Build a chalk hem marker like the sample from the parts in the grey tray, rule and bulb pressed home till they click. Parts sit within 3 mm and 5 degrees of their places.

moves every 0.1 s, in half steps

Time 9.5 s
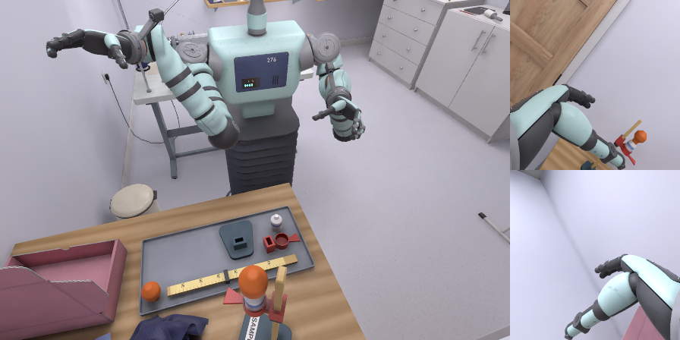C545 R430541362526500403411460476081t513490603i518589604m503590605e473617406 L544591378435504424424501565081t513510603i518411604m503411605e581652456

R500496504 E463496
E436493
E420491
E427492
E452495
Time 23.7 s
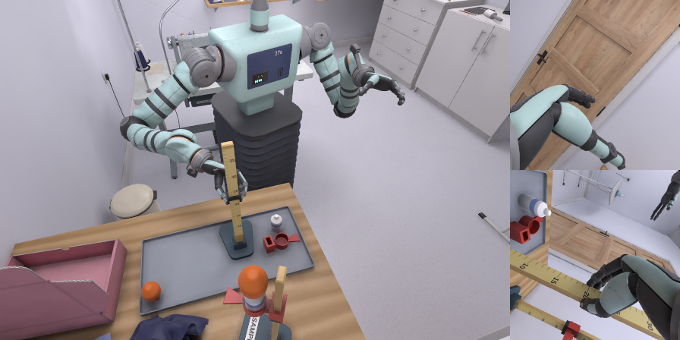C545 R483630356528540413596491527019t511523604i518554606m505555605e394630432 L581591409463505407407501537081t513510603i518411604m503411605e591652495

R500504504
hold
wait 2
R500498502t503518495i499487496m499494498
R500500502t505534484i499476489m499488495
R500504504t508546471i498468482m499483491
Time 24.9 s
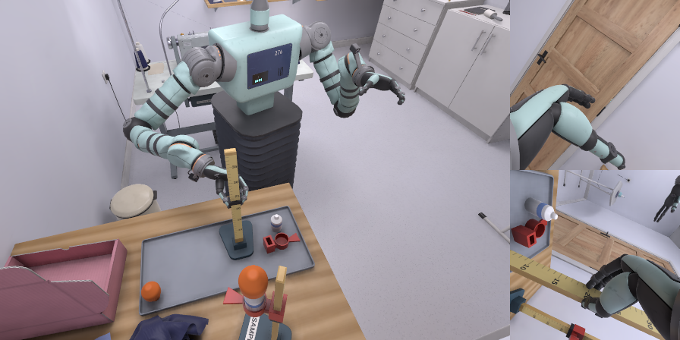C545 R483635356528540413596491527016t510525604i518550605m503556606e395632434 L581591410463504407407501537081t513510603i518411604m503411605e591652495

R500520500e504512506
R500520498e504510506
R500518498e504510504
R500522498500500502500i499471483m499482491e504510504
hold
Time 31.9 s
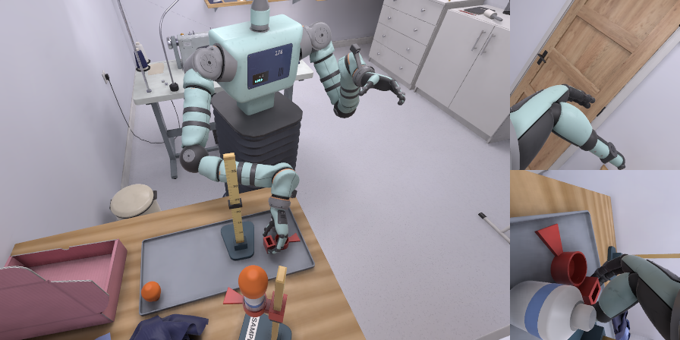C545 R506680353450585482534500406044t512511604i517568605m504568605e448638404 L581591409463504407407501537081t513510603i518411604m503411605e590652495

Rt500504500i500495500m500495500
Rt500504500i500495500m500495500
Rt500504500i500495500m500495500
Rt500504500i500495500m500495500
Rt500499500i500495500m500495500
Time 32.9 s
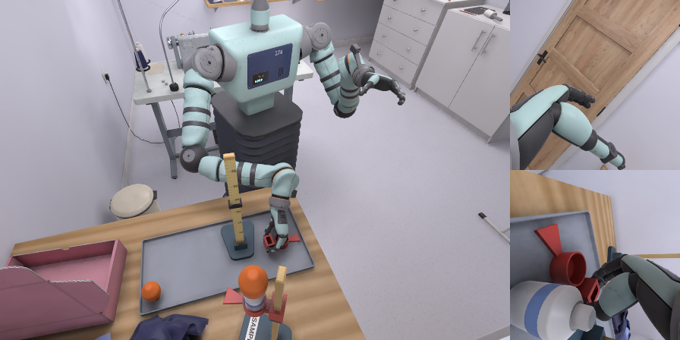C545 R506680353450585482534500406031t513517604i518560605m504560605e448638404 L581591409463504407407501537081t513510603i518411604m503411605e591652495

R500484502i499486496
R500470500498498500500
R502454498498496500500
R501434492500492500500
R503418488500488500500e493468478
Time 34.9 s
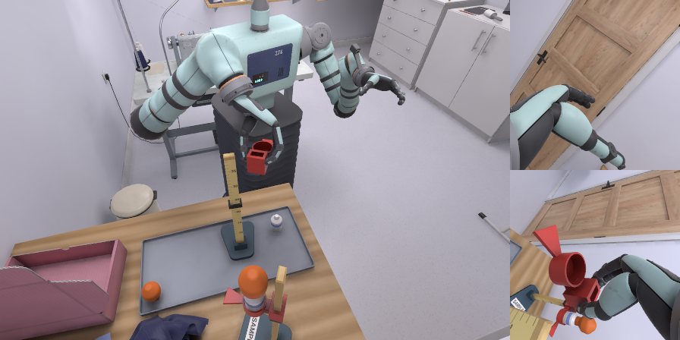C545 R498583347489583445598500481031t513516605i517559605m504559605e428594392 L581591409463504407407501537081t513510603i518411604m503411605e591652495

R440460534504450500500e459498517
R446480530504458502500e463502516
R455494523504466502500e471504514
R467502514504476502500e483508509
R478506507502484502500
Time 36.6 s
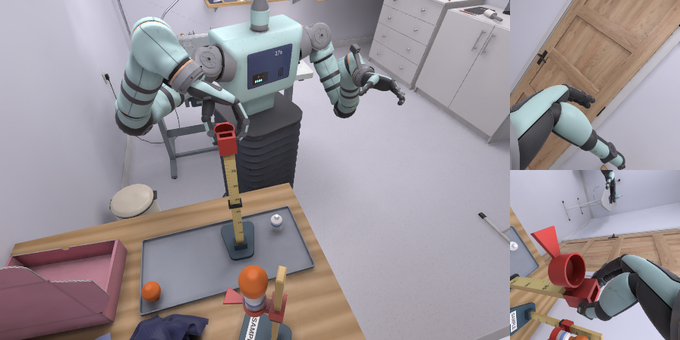C545 R484579354512585448598500521031t511516605i517559605m504560605e418595397 L581591409463505407407501537081t513510603i518411604m503411605e591652495

R502496502502500502500
R502498502
R502500502502500504500
R502502500504500504500
R502506500
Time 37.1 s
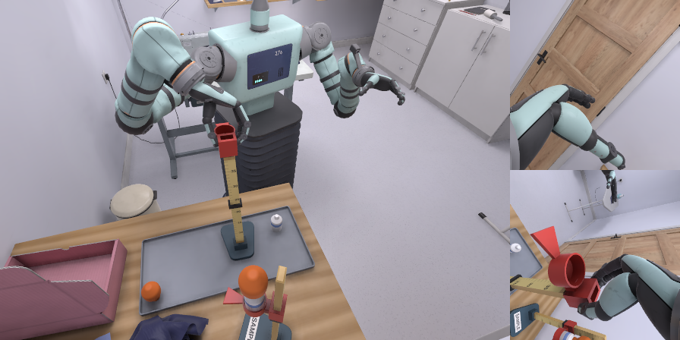C545 R484580353510586451598501521031t511517604i517560605m504560606e419594396 L581591409463505407407501537081t513510603i518411604m503411605e591652495

R502512502
R500520504t503521494
R500530504
R500544504
R500558504
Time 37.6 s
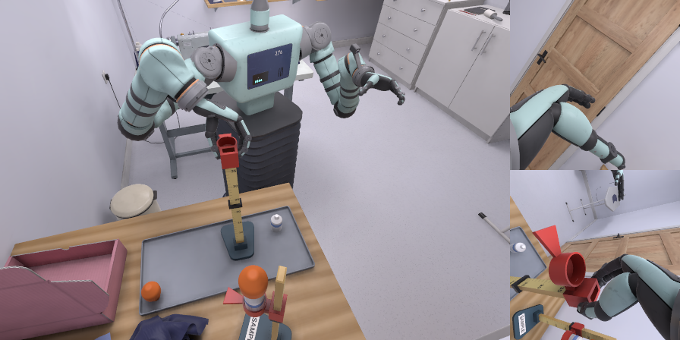C545 R484588353510586450598501521031t512517604i517560606m504560606e417600398 L581591409463504407407501537081t513510603i518411604m503411605e591652495

R500570504e499560512
R500578504e501568516
R500580504e501568520
R500578504e501564522
R500568506e503558522
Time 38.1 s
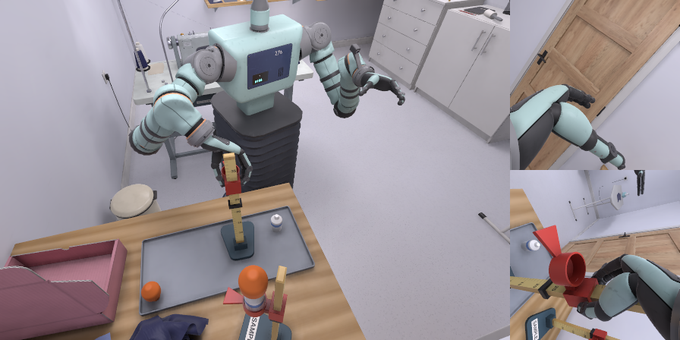C545 R484612353510586450598501521031t512517604i517560606m504560606e416618403 L581591409463505407407501537081t513510603i518411604m503411605e591652495

R500558506
R500540504
R500526504
R500514504
R500506504
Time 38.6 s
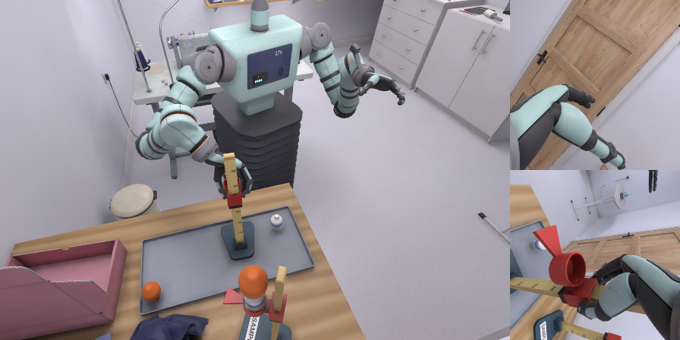C545 R484621353510586450598501521031t512517604i517560606m504560606e417626407 L581591409463505407407501537081t513510603i518411604m503411605e591652495

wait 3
Rt501511498i500493498m500496499
R502496502t501500500i500499500m500500501
R500494504t500499500i500501500m500501500
R501490508t500499500i500502500m500502500
R499482512t500499500i500502500m500503500
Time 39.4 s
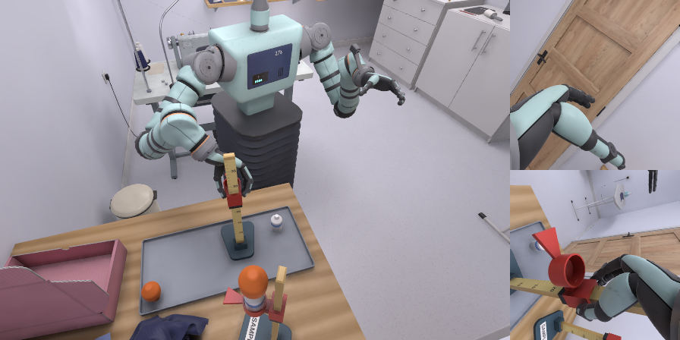C545 R484621354510586451598501521035t512514604i517562606m503562606e416626407 L581591409463505407407501537081t513510603i518411604m503411605e591652495

R497472518t500498500i500503500m500503500
R492464527500502500500t500493500i500508500m500508500
R484458533500504500500t500488500i500513500m500513500e478476501
R471462540502508500500t500484500i500517500m500516499e469478512
R455470545502514500500t500483499i500518499m500518499e454480527
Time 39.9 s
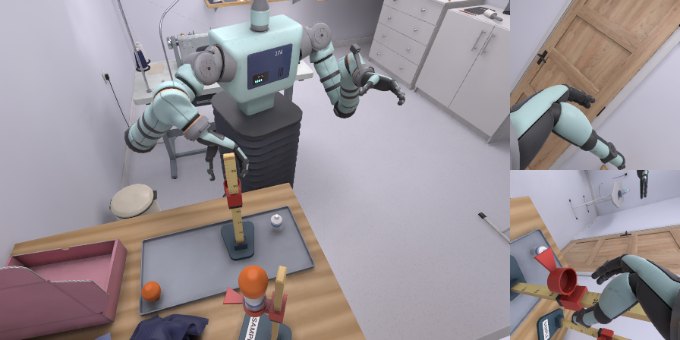C545 R480613361508587450598501518058t512504605i517574606m503574606e410620408 L581591409463504407407501537081t513510603i518411604m503411605e591652495

R439484546502520500500t501487499m500514499e445490544
R425500543502526500500i500508499e444506558
R412514534502532502500e448522568
R407526524502534502500t500499500e459534571
R408538508500536502500e471542570
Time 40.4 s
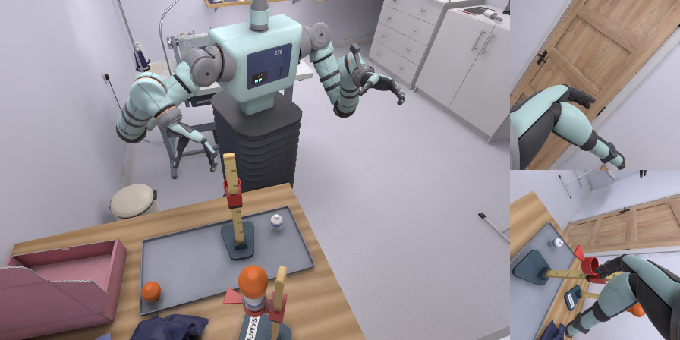C545 R456615370494587451599501489081t513491604i517588604m503588605e396624424 L581591409463504407407501537081t513510603i518411604m503411605e591652495

R411546494500538504500e486546561
R418554477500538504500
R427558463498536504500
R436562448496536506500
R448564437494534506500e546556503
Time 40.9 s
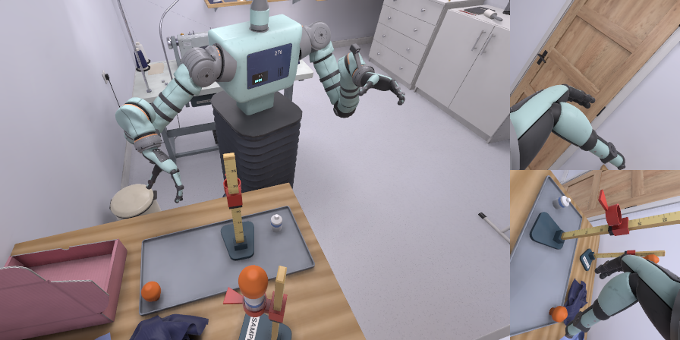C545 R435631360476586455590503457081t513491604i517588605m503588605e398637436 L581591409463505407407501537081t513510603i518411604m503411605e591652495

R461564428492532507500e559556490
R471564424492530505500e563548484
R481564419492526505500e563538478
R489564417490524505500e560530472
R497560416490524507500e556520468
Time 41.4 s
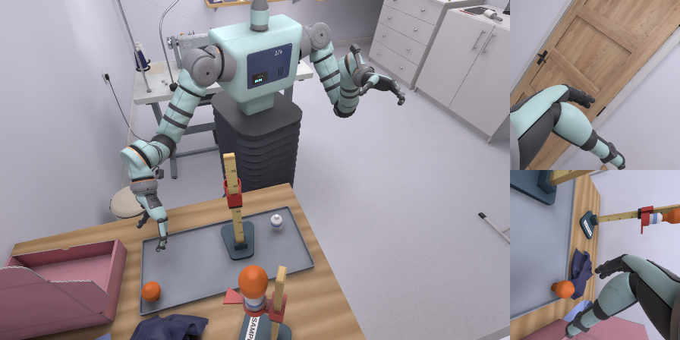C545 R428649338462582458576502435081t513491604i517588605m503588605e413648431 L581591409464505407407501537081t513510603i518411604m503411605e591652495

R503554420492522505500e552512465
R505546429492516505500e544504467
R508538443492512505500
R507524461494508502500
R505514478496506502500
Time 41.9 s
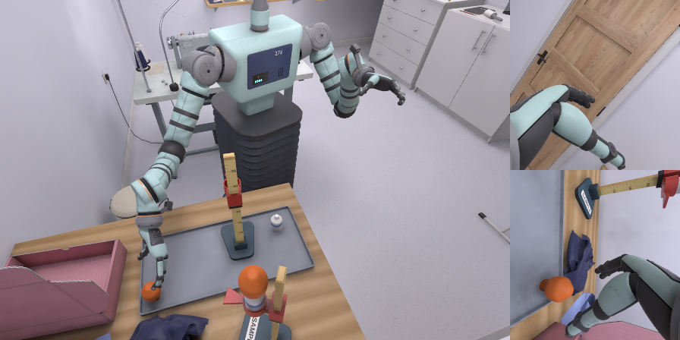C545 R429660322454579459567501426081t513491604i517588605m503588605e423649423 L581591409463505407407501537081t513510603i518411604m503411605e591652495

R503506490
hold
hold
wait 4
R502494502
hold
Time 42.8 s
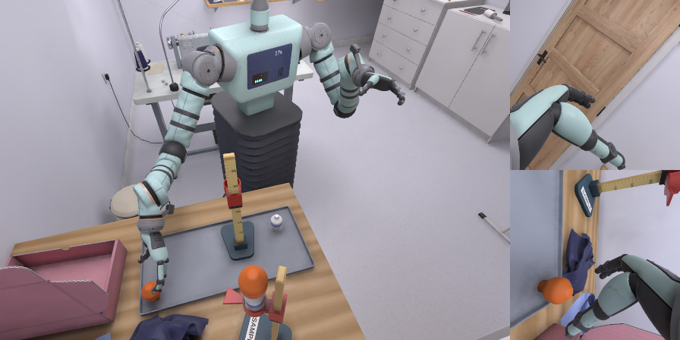C545 R429660321454579459567501425081t513491604i517588605m503588605e424649422 L581591409463505407407501537081t513510603i518411604m503411605e591652495

hold
hold
R498504500t500505501i500494501m500494500
R498516498
R496526498500500498500t500505500i500494500
R494534496t500505500i501496500m500494500
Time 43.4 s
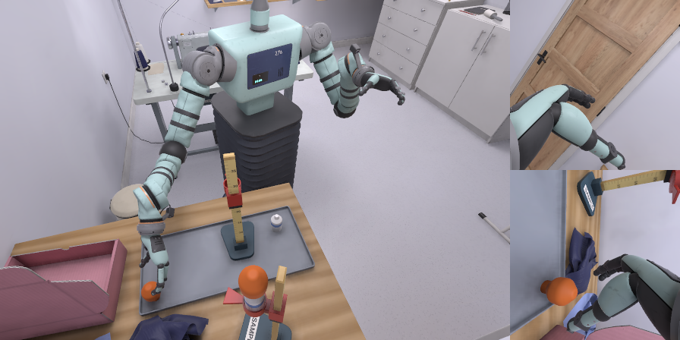C545 R429664320454579459567500425074t513496605i517582606m503582605e424649423 L581591409463505407407501537081t513510603i518411604m503411605e591652495

R492538495t500504500i501496500m500494500
R491538493t500505500i500495500
R494534494t500505500i500495500m500495500
R494526496t500505500i500495500m500495500
R496516498t500505500i500495500m500495500
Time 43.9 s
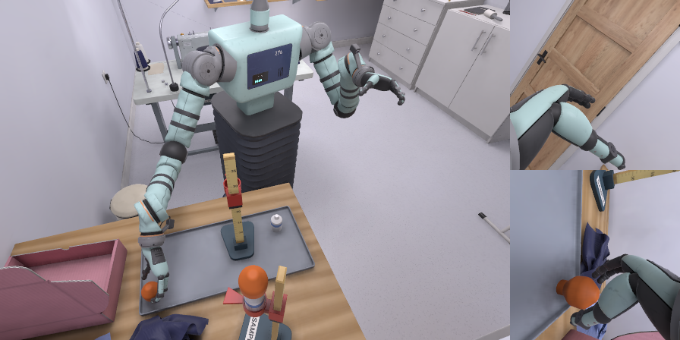C545 R426675317454579459566500425060t513503605i518575605m503575605e425650423 L581591409463505407407501537081t513510603i518411604m503411605e591652495

R498508500t500505500i500495500m500495500
Rt500505500i500495500m500495500
Rt500504500i500495500m500495500
Rt500504500i500495500m500495500
Rt500504500i500495500m500495500
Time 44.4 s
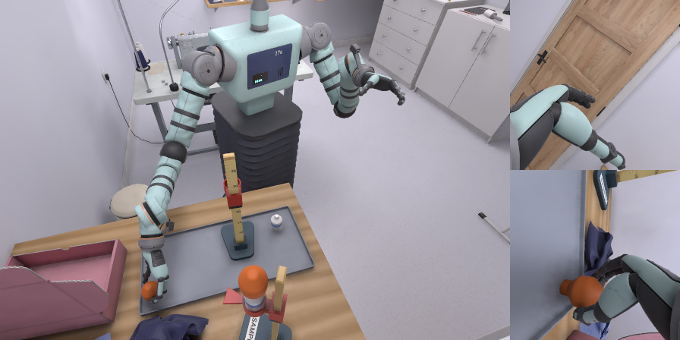C545 R426676317454579459566500425047t513509605i518568605m503568605e425650423 L581591409463505407407501537081t513510603i518411604m503411605e591652495

Rt500504500i500495500m500495500
Rt500499500i500500499m500495500
Ri500501500m500495500
Rt500505500i500497500m500499500
Rt501515498i500492499m500498499
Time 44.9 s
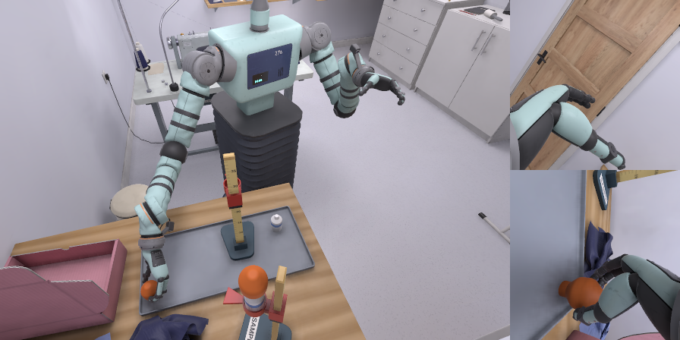C545 R426676317454579459567500425044t513508605i518566605m503563605e425650423 L581591409463504407407501537081t513510603i518411604m503411605e591652495

R500490502t501523497i500486498m500496499
R500484504t501522496m500494498
R501476512500502500500t501522496i499485497m500492498
R501470522502504498500
R502464538502504498500
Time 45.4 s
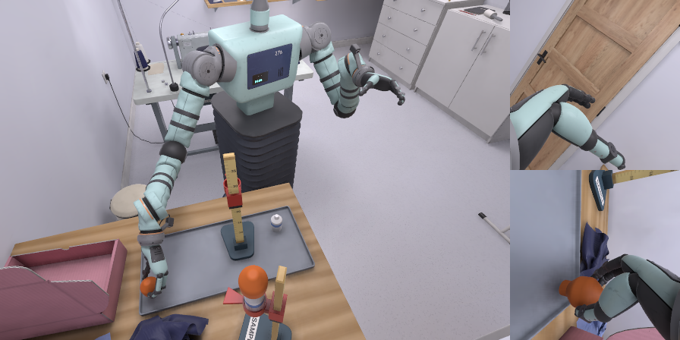C545 R426672319454580460565500424040t513512605i518565605m503563605e424650424 L581591409463505407407501537081t513510603i518411604m503411605e591652495

R506462556502506498500e502520530
R509464578504512496500
R512466593506514494500
R515470601508516495500
R519472607508520495500
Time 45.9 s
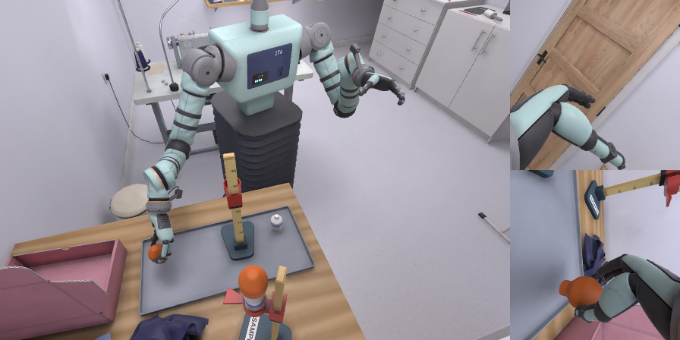C545 R429664341454583468558501418040t513512605i518565605m503563605e425658437 L581591409463504407407501537081t513510603i518411604m503411605e591652495

R525474609508522495500
R531476606510522495500
R539478604510524495500
R547480599510528495500e570526531
R558482590510532497500e561518520
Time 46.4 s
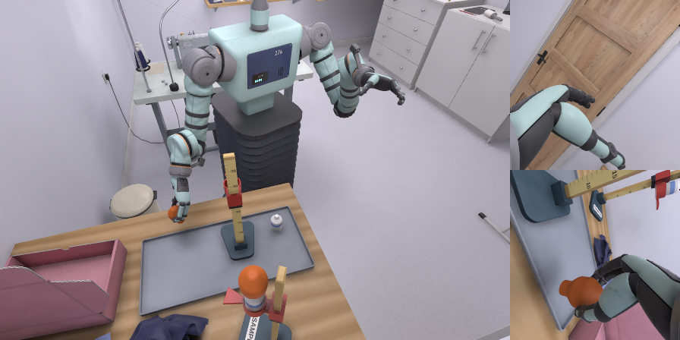C545 R438659369453587484538504408040t513512605i518565605m503563605e437666450 L581591409464504407407501537081t513510603i518411604m503411605e591652495

R571486582510534501500e557512510
R582488565508538503500e580508501
R593490548506540504500e610502499
R604492529502540506500e618494494
R609494513501538508500e605486483
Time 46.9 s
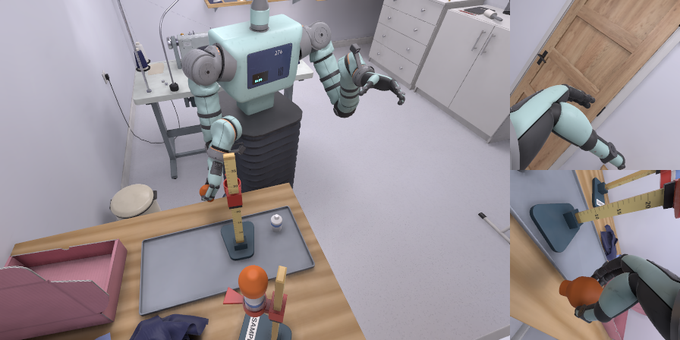C545 R461656385449586507504510401040t513512605i518565605m503563605e460667451 L581591409464504407407501537081t513510603i518411604m503411605e591652495

R610496497501536510500e592478470
R609496483499534510500e586470462
R608496471495534508500e583462458
R604496465495532508500e586454460
R600496459494526506500e582446461
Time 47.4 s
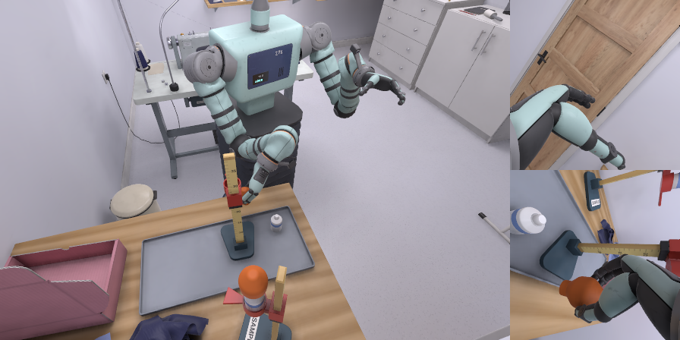C545 R488656381445581522473507404040t513512605i518565605m503563605e484658442 L581591409464504407407501537081t513510603i518411604m503411605e590652495

R593496458494524506500e573440459
R578496463494520504500e560442460
R560498468494516502500
R540498475496510500500
R525498484498506498500
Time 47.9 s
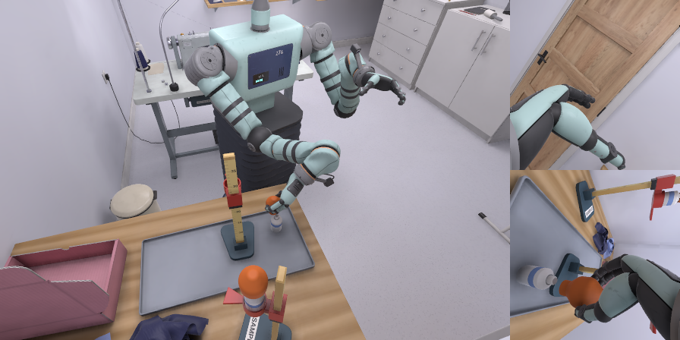C545 R511655371445578529454501411040t513512605i518565605m503563605e500643433 L581591409464504407407501537081t513510603i518411604m503411605e590652495

R510498493
hold
hold
hold
hold
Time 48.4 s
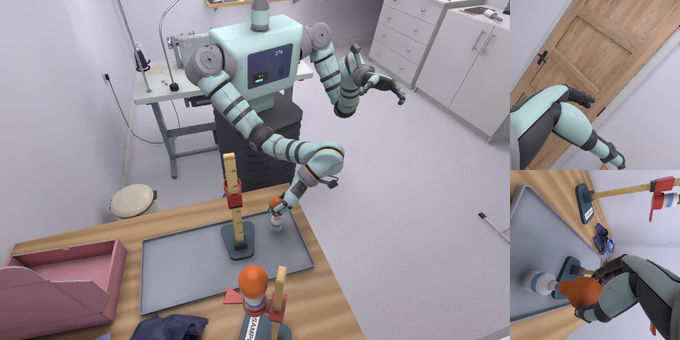C545 R512655370446579530453501412040t513512605i518565605m503563605e501642432 L581591410463504407407501537081t513510603i518411604m503411605e590652495

R496500500
hold
hold
hold
R498500502t502534490i499477494m501488497
R498502502t505547479i499468488m501483494
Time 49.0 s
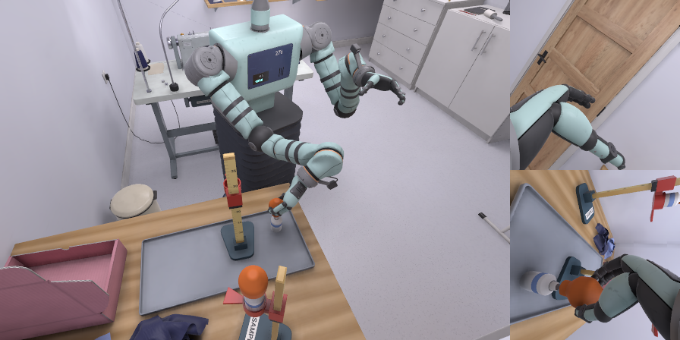C545 R512656370446579530453501412039t513512605i517564605m503562605e501642432 L581591410463504407407501537081t513510603i518411604m503411605e590652495

R500502502500500498500t505548478i499467488
R500504504t506549477i498466487m501482493
R500506504502500498500
R500506502t510548477i494466486e493502492
R498510500e489504491
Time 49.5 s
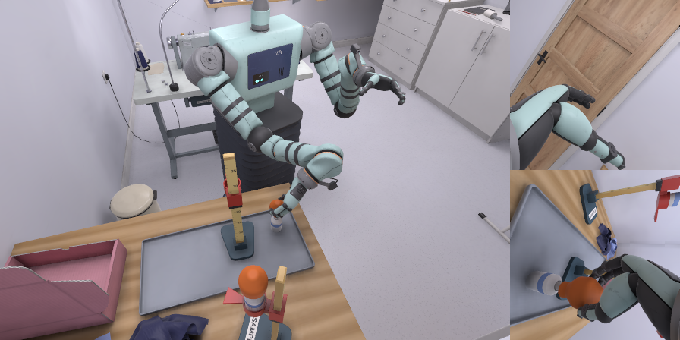C545 R513658370447579530453502412037t510513605i520564605m503562605e500643431 L581591410463504407407501537081t513510603i518411604m503411605e591652495

R496514500e492504495
R496516502e492504497
R496524502t512548476e488508497
R496532502t510548477i497467487e486512497
R494538502
